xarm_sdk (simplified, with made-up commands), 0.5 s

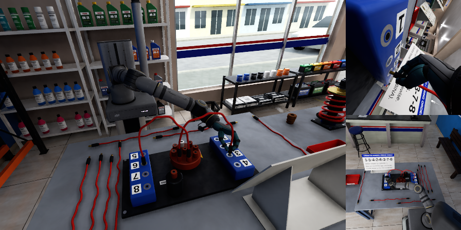R 610 406 93, 85 -23 -48, 26 97 1, 10, tips 12 28 104, 18 50 105, 4 50 105. Base. Camera 1049 84 531, -85 19 -48, 25 97 -5
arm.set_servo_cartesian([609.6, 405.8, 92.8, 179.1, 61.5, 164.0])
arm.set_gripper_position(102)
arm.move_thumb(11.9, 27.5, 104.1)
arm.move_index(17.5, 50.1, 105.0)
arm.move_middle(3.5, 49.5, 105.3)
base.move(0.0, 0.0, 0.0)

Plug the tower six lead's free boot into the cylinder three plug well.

arm.set_servo_cartesian([610.2, 404.5, 86.5, 171.6, 61.1, 157.4])
arm.set_gripper_position(0)
arm.move_thumb(14.9, 53.1, 93.1)
arm.move_index(16.5, 34.1, 98.0)
arm.move_middle(3.5, 40.0, 100.8)
